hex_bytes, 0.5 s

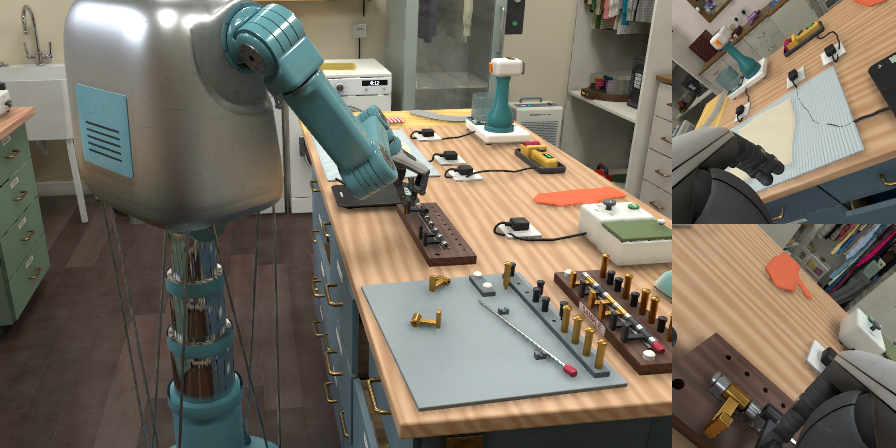R 177 565 1547, -1 100 -1, 100 1 9, 0, tips 16 34 125, 17 51 125, 7 45 63. L -215 411 1901, 0 100 0, -85 0 -53, 96, tips 15 12 123, 21 -106 124, 4 -106 125. Base. Camera 632, 0 37 93, 100 0 0

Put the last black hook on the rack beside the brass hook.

7FB8058DA800800800FFF800800800800800800800800800800800800800800800000800800800800800800800800800800800800
